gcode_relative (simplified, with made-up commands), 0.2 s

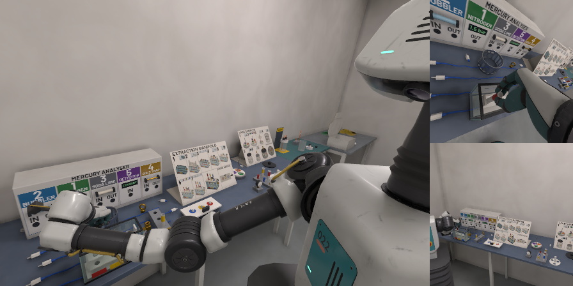R 620 -319 155, 6 -2 -100, 7 -100 2, 8, tips 15 35 124, 24 57 125, 6 59 125, -10 42 56, -22 42 51. Base. Camera 247 202 685, -2 -95 -33, -100 0 7

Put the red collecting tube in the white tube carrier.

G91 G1 X-0.3 Y0.0 Z-3.8 A0.0 B0.0 C0.0 S0.0
